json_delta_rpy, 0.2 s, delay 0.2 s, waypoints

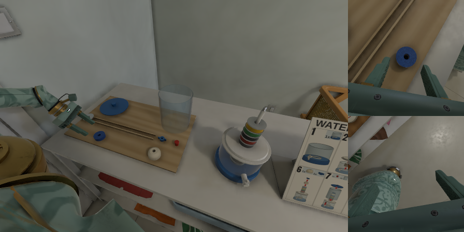R 296 -386 736, 0 0 -100, -13 -99 0, 110. L 279 635 856, 34 -45 -83, -80 -60 0, 61. Base. Head 36 42. Camera 150 49 1337, 60 44 -67, 59 -81 0

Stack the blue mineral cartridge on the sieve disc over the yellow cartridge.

{"right": {"position": {"x": 0.2, "y": -0.1, "z": 0.7}}, "left": {"position": {"x": 4.2, "y": -7.8, "z": -13.9}, "rotation": {"roll": 0.1, "pitch": 0.0, "yaw": 0.0}}, "base": {"forward": 0.1, "left": -0.5, "turn_left": 0.0}, "head": {"pan": -0.1, "tilt": 0.0}}
